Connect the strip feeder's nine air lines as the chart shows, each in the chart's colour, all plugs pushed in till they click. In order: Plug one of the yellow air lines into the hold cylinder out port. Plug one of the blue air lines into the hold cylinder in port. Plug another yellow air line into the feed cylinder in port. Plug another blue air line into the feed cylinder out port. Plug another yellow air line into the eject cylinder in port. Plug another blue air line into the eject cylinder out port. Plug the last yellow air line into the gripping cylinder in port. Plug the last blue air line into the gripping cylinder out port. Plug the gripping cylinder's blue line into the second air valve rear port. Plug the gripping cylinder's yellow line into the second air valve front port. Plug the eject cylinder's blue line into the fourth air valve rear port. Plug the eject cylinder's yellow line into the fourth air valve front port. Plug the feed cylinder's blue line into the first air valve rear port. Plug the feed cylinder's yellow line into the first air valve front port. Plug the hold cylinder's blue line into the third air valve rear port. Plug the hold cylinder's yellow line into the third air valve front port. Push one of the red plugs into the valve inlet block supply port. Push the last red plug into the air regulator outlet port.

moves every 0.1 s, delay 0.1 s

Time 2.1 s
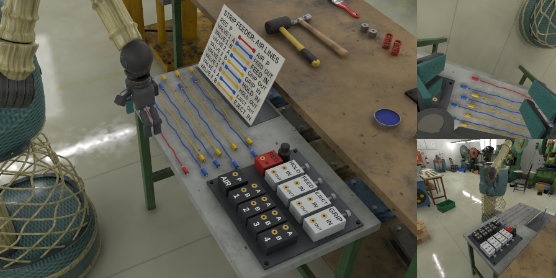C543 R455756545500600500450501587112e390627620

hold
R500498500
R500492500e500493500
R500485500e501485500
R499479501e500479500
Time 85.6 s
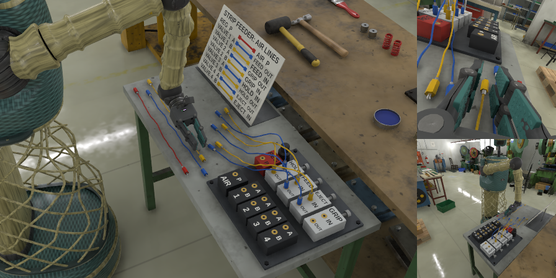C543 R494810582544529415411500454022e476677599

hold
hold
R500500499
R501501499
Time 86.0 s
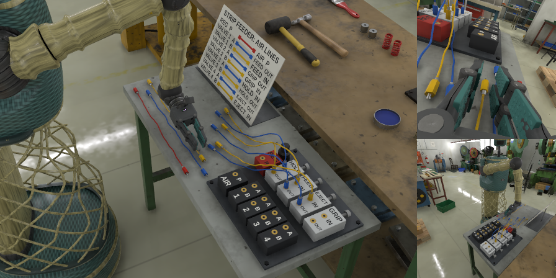C543 R494810582544529415411500454022e476677599

hold
hold
hold
R500500497
R501502493
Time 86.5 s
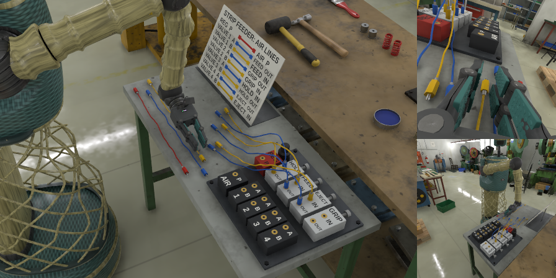C543 R494811581544529415411500454022e477678598

R503505488500501500500
R504507486500502500500
R503509490e505509493
R500509495
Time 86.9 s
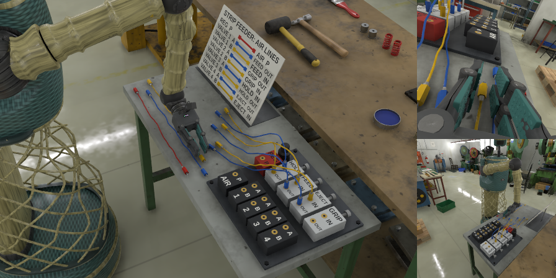C543 R495813576542529414410500456022e478679597

R499508498
R500504500
R500503500
hold
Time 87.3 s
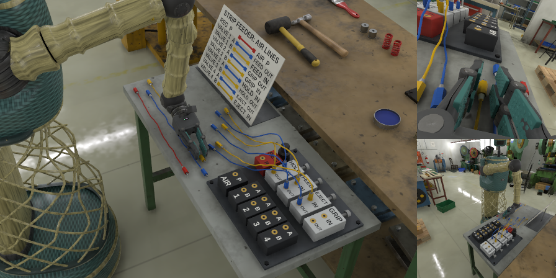C543 R495815575542529414410500456022e479682596

R500503500501500500478
hold
hold
hold
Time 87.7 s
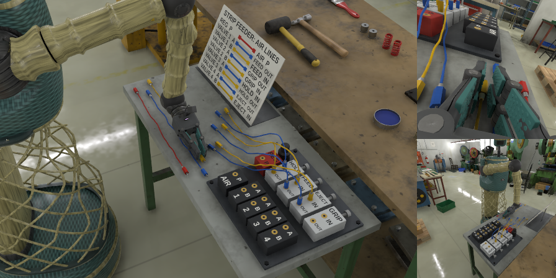C543 R495815575542529414410500456014e479682596

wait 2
R501498500
R501493500
R503484498502501500500e499482490
R506475496504501502500e499470479
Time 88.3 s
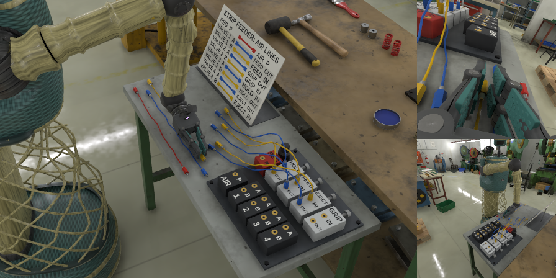C543 R495813575542530414410500456014e478680596

R511467491508502503500e498456465
R516462487512503504500e495447452
R521465481514504505500e494448440
R525472474515504506500e494457432
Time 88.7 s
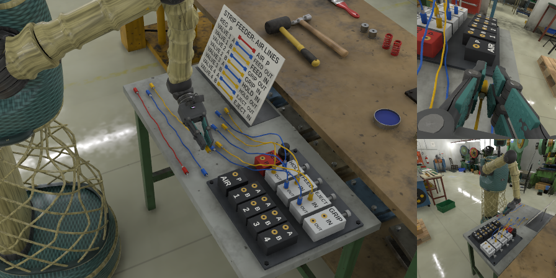C543 R501799571538544418409502459014e477663582

R528481467515504506500e494467428
R529488462515504506500e494478428
R530493459514503505500e493486428
R531495458514503505500e491492429
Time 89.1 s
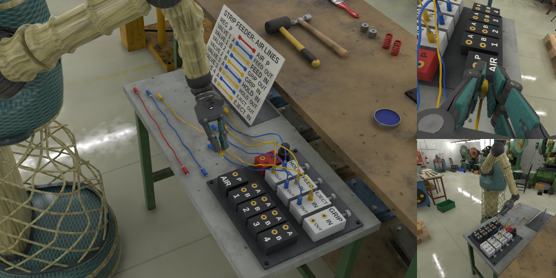C543 R513792556528564428406502465014e474648552

R531496457514503505500e488495431
R530496456514504505500e486499432
R530497457514504505500e485505434
R530497458514503505500e485510437
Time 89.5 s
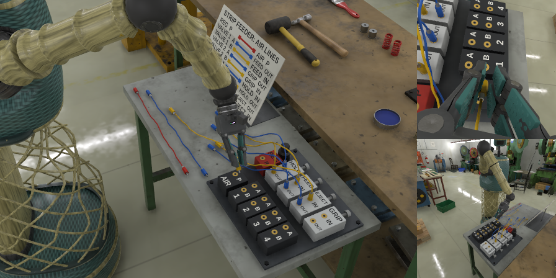C543 R526790538519579442404502471014e470646522

R530497457514503505500e484514440
R530497458514503505500e485517445
R530498459514504505500e486522450
R530497459514504505500e487525455
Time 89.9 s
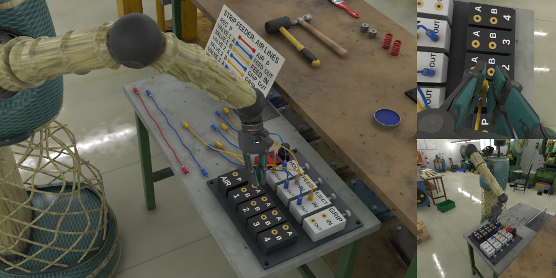C543 R540789519510591460403499476014e463652496

R529498458514504505500e489529459
R529498459514503505500e492531465
R531499461514503504500e496533473
R531500464514504504500e500534481
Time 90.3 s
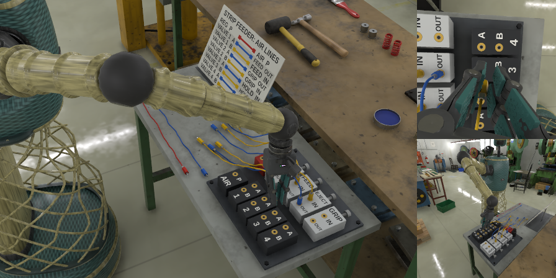C543 R553789501500598480402496481014e458665478

R534500473514504503500e506535490
R539501484515504501500
R544504497517504500500
R546506507517505499500
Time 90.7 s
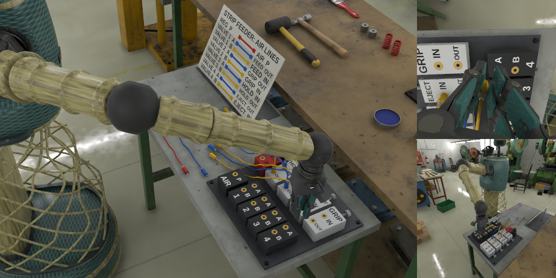C543 R569789490495600502401496486014e461680474

R543508512515505499500
R536511512513504498500
R525513510509503498500
R515514507506502499500
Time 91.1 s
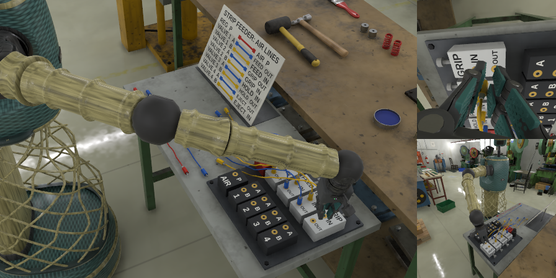C543 R586793493497597524400499492014e472698484

R506511505
R501507503
R500502502
hold
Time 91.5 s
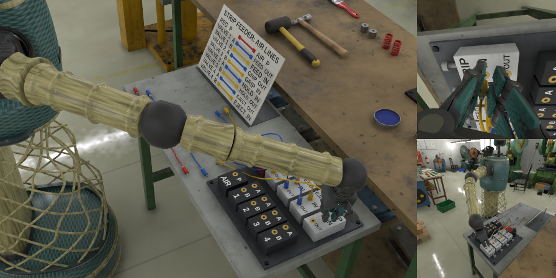C543 R589797494498596528400500493014e475706489

hold
hold
hold
hold
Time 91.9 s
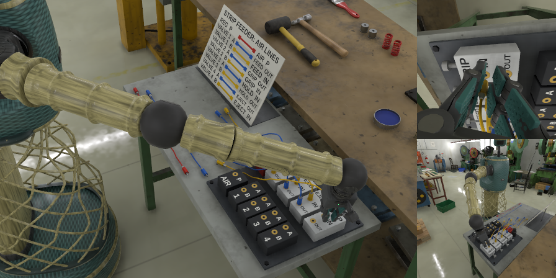C543 R589797494498596527400500493014e475706489

R499499501
hold
R499498501
hold
hold
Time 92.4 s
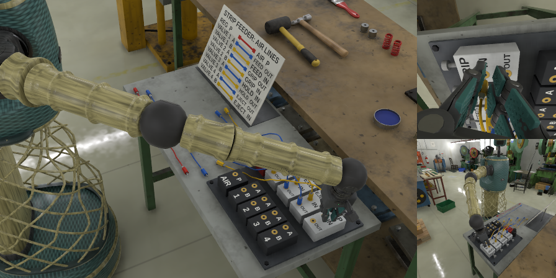C543 R589797495498596527400500493014e475706489

hold
R500504500
R500508500
R500508501
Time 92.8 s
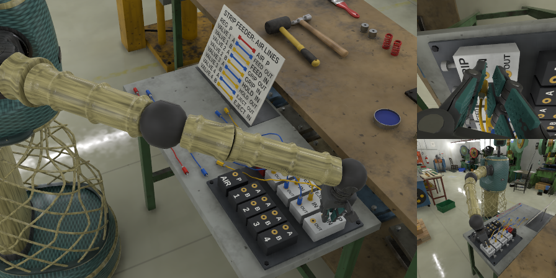C543 R589798494498596527400500493014e475706489

R500506501
R499505500
R499505500
R500506500
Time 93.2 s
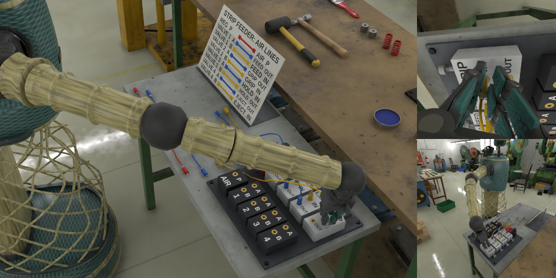C543 R589801494498596528400500493014e476708490

R500508500
R500510500
R499512500
hold
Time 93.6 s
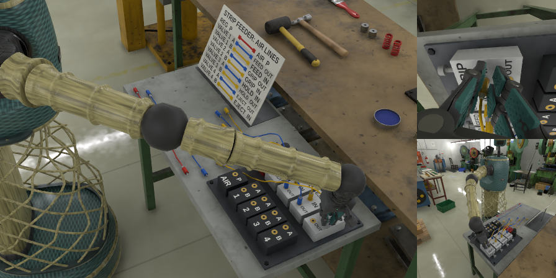C543 R589802494498596529400500493014e476710491

hold
R500507500
hold
hold
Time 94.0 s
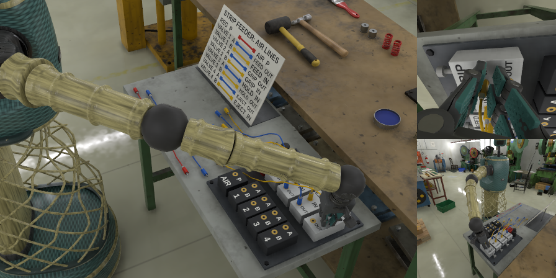C543 R589803494498596529400500493014e476710491

R500503500
R500499500499500500510
R500498500499500500508
hold
